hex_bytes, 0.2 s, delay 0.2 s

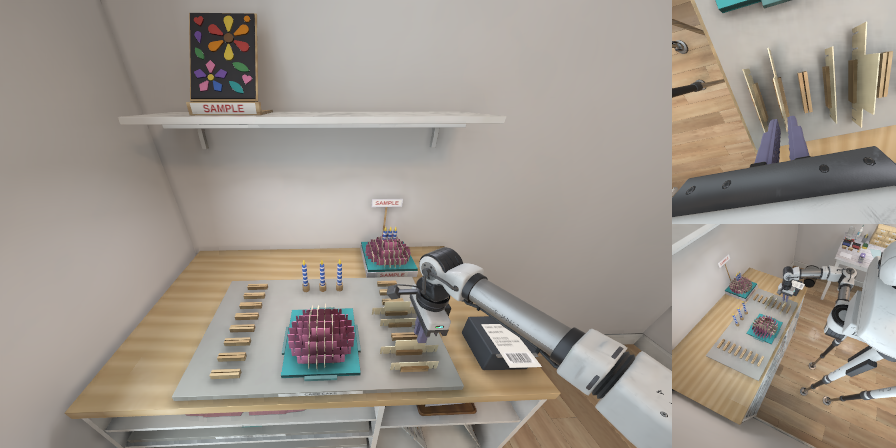R 216 524 360, 0 100 0, -4 0 100, 12. Base. Camera 620, 0 49 87, 100 0 0

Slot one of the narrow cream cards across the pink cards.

80080083D800800800E32800800800
